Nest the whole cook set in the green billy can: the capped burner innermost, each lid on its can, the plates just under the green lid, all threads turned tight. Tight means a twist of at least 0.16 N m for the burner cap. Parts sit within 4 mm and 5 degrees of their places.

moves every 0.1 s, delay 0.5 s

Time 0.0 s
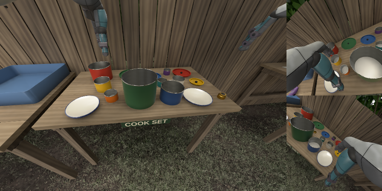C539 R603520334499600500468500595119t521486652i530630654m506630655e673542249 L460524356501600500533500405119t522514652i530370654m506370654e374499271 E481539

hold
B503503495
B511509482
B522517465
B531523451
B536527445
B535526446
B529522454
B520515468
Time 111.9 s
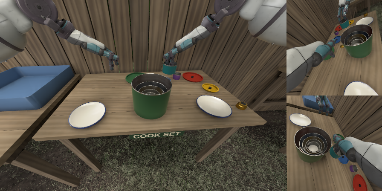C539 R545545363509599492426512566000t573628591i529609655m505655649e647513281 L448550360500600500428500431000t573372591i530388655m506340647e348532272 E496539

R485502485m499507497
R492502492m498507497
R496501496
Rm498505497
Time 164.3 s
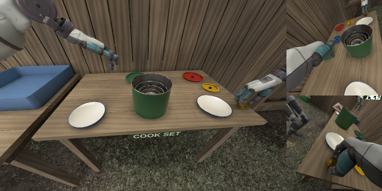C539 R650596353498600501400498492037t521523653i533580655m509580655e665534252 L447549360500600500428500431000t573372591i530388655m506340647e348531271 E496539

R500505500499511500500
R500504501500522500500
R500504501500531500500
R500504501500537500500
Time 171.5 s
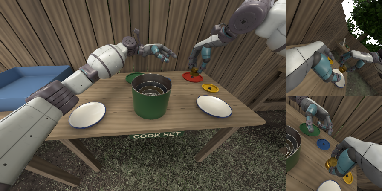C539 R569551377500600502476498597037t521523653i534580654m509580655e655521271 L539545390572530437434500425044t522486654i522398655m508445593e415561318 E496539

R483491505500490501500e490499513
R490495502500494500500e494498507
R495497501500497500500e497500504
R497498501500498501500e498501503
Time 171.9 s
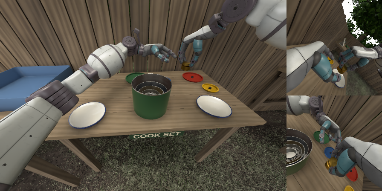C539 R555543381499600502450498587037t521523653i534580654m509580655e648518281 L539545390572530437434500425044t522486654i522398655m508445593e415561318 E496539

Re500500500
R500500500
hold
hold
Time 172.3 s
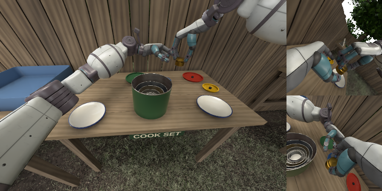C539 R548540382499600502439498579037t521523653i534580654m509580655e645516285 L539545390572530437434500425044t522486654i522398655m508445593e415561318 E496539

hold
hold
L506502495
L512504490
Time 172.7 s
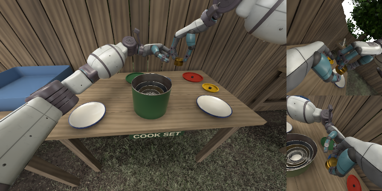C539 R548540383498600502438497578037t521523653i534580654m509580655e645517285 L539545390572530437434500425044t522486654i522398655m508445593e415561318 E496539

L515505485e499504499
Rt504526495 L516504484e498502499
L512503487499501499500e499502499
L508503492e500502500
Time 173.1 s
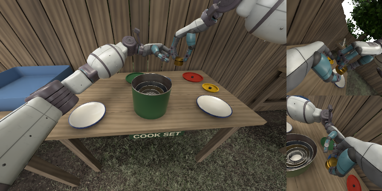C539 R548540383498600502438497578037t521523653i534580654m509580655e645517285 L540545389572530437434500425044t522486654i522398655m508445593e415561318 E496539

L504502496500500500500e500502500
L502501498
L501500499
L501500499
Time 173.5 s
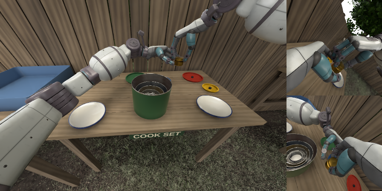C539 R548540383498600502438497578037t521523653i534580654m509580655e645517285 L546547383572529437434500425044t522486654i522398655m508445593e414563318 E496539

hold
hold
hold
Lt500497500i500503500
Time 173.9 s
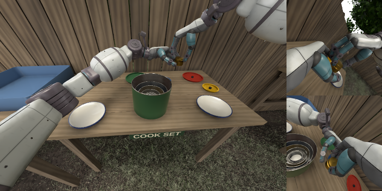C539 R548540383498600502438497578037t522523653i534580654m509580655e645517285 L547547382572529437434500425044t522486654i522398655m508445593e414563317 E496539

Lt500495500i500504500
Li500505500
Lt500496500i500505500
Lt499496500i500505500
Lt499496500i500505500
Lt499496500i500506500
Lt500496500i500506500
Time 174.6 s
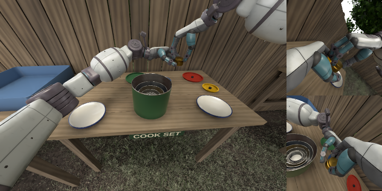C539 R548540383498600502438497578037t522523653i534580654m509580655e645517285 L548547382572529437434500425040t522483654i522401655m508445593e415563318 E496539

Lt500496500i500506500
Lt500495500i500501500
Lt501496499i501506499
Lt501488498i502515497m500500497
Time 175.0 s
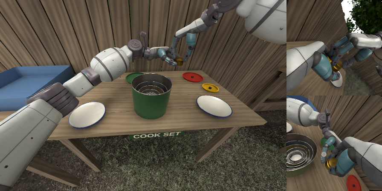C539 R548540383498600502438497578037t522523653i534580654m509580655e645517285 L548547382572529437434500425032t521479654i522407655m508445593e415563318 E496539

Lt502480495i503523494m500501496
Lt502477495i504525494
Lt502476494i504525493m500500496
Lm500500496
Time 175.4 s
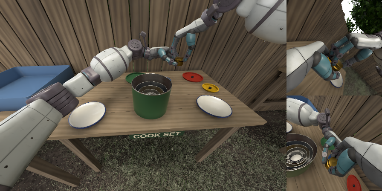C539 R548540383498600502438497578037t522523653i534580654m509580655e645517285 L548547382572529437434500425028t521476654i522410655m509445593e415563318 E496539

Lm500500496
Lm500500496
hold
Lm500500496
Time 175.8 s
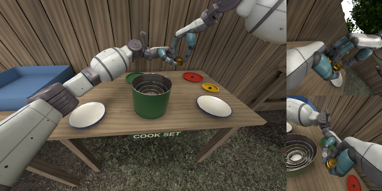C539 R548540383498600502438497578037t522523653i534580654m509580655e645517285 L548547382572529437434500425025t521474653i522412655m509446589e415563318 E496539

hold
Lm500499497
hold
hold
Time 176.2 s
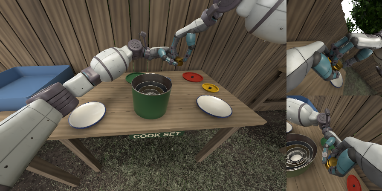C539 R548540383498600502438497578037t522523653i534580654m509580655e645517285 L548547382572529437434500425025t521474653i522412655m509446584e415563318 E496539

R500500500500503499500t502526495m500489496 Lm500499499
R500500500500510500500
R500499500500515500500
R501499500500517500500
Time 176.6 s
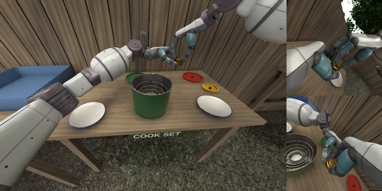C539 R548540383498600502438497578037t522523653i534580654m509580655e645517285 L548547382572529437434500425025t521474653i522412655m509445580e415563318 E496539

R501499500500518500500
R501500501500518499500e497497503
R501500501501513499500
Rt507526495i497487496
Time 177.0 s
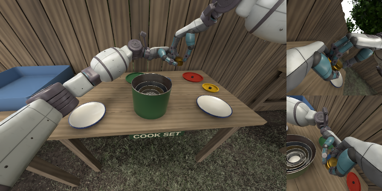C539 R548540383498600502448497585037t520523653i534579654m509580655e645515284 L548547382571529436434500425026t521474653i522412655m509444579e415563318 E496539

R501500500500502500500
hold
hold
Lt502489498i502513497
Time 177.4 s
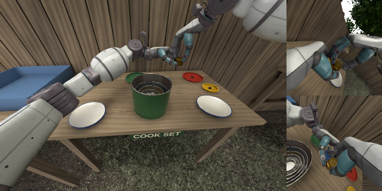C539 R548540383499600503470497595036t518523653i534579654m510580655e644513285 L548547382571529436433500426025t521473653i522412655m509444579e415563318 E496539

Rt508527495m499489495 Lt501500500i500501500
Lt500501500i500499500
hold
Lt500501500
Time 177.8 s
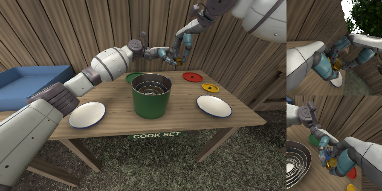C539 R548540383499600503471497596037t519523653i534579654m510580655e644513285 L548548382571529436433500426025t520473653i522412655m509444579e415563318 E496539

Lt500501500i500499500
Lt500505500i499495500m500500501
Lt501509500i499490499m500501506
Rt502527495 Lt501507500m500502509
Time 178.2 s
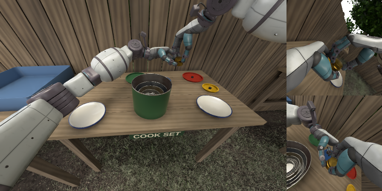C539 R548540383499600503471497596037t523522654i534580654m509579654e644513285 L548548382571529436433500425028t520475653i522409655m509444579e415563318 E496539

Li500496500m500502509
Lm500500507
Lm500500505
hold
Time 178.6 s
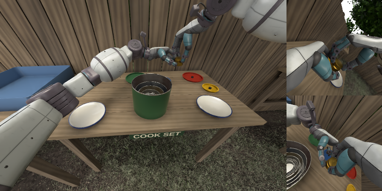C539 R548540383499600503471497596037t524522654i534580654m509579654e644513285 L548548382572529437434500425035t520480653i522405655m509444581e415563317 E496539

Rt501527494m499491497
hold
hold
L497499503
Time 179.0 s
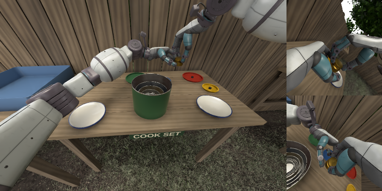C539 R548540383499600503471497596037t524522654i534580654m509579654e644513285 L548548382572529437434500425040t521484653i521400655m509446591e415563317 E496539

L491496508
L485493513
L481492516
L483493514
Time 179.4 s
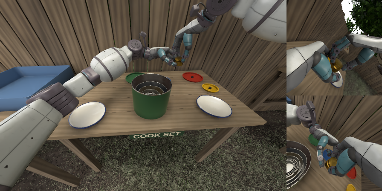C539 R548540383499600503471497596037t522523654i534580654m508580654e644513285 L548548382572529437434500425040t521484653i521400655m509446592e415563317 E496539

L488495510
L494497505
hold
hold
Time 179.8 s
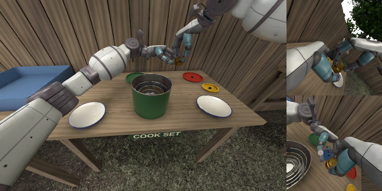C539 R548540383499600503471497596037t522523654i534580654m508580654e644513285 L542545387572529437434500425040t521484653i521401655m509446592e415562318 E496539

L493499498502500502500
R500498500 L486497495505501505500
R498490499 L477494490508501509500e475480495
R494482496t501527494m500490496 L470492487510501512500e468473493
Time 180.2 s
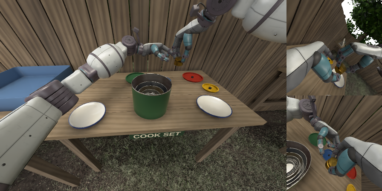C539 R548540383499600503471497596037t522523654i534580654m508580654e644513285 L539544390572529437434500425040t521484653i521400655m509446592e415561318 E496539

R481486487 L464490485511501513500e466472491
R467496479 L464490484512501514500e468474489
R460508475 L464491485513502514500e470474488
R457515473 L464491485513502514500e471473487
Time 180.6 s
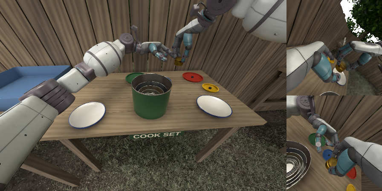C539 R548539383499600503471497596037t522523654i534580654m508580654e644512285 L533543387569538438433500426040t521484653i522400655m509446593e409556317 E496539

R456519473499500500500 L464492485512502514500e471474485
R457518473 L464491484512502514500e472474484
R460518474 L464492484512502514500e473476483
R464517477 L465491484513501514500e474477482
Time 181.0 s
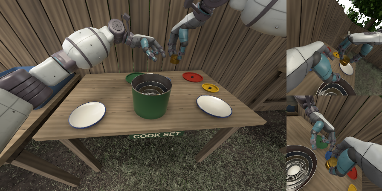C539 R536536375499600503471497596037t520523654i534580654m509580654e640509288 L517540382558562447432501427040t521484653i522401655m509446593e395545312 E496539

R474512483 L465492484513501514500e475479481
R484508490 L465492483513502513500e476479480
R492505495 L465492483512502513500
R496503497 L466492483512502514500
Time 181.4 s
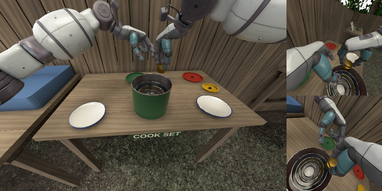C539 R518544364499600503471497596037t520523654i534580654m509580654e633507295 L501538375542581459431500428040t521484653i522401655m509446593e382534305 E496539

L466494483513502514500
L467494484513501513500
R500499500t504526494 L471494486510501511500e481488480
L477495489508501509500
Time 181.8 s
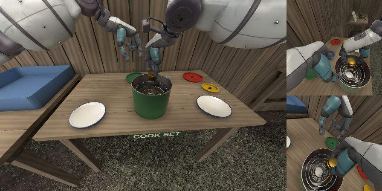C539 R509549359499600503471497596037t520523654i534580654m509580654e629507298 L485536369525594476429501429040t521484653i522401655m509446593e370526296 E496539

L485497493505501506500
L492499496503501504500
L496500499
R500500500
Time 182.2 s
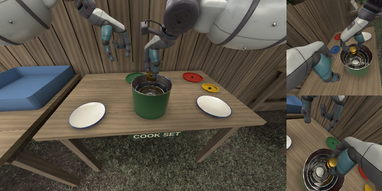C539 R509549359499600502471497596037t520523654i534580654m509580654e629507299 L470533363506600494428501430040t521484653i522401655m509446593e361521287 E496539

hold
hold
R499508499
R499519499
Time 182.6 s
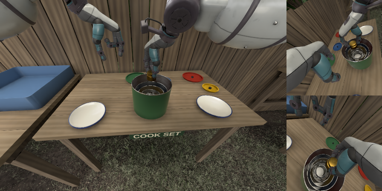C539 R509549358499600502471497596037t521523653i534580654m509580654e629507298 L465532361500600500427500431040t521484653i522401655m509446593e358520283 E496539

R500531500
R500538500
R500542500e503520504
R500540499e503521504
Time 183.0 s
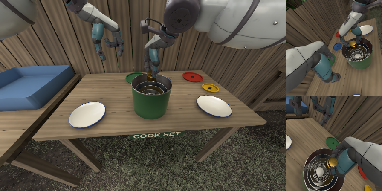C539 R509550358499600502471497596037t521523653i534580654m509580654e629507299 L465532361500600500427500431040t521484653i522401655m509446593e359520284 E496539

R500534499e502517503
R500526499e502513502
R500522499e501511502
R500519498e501508502
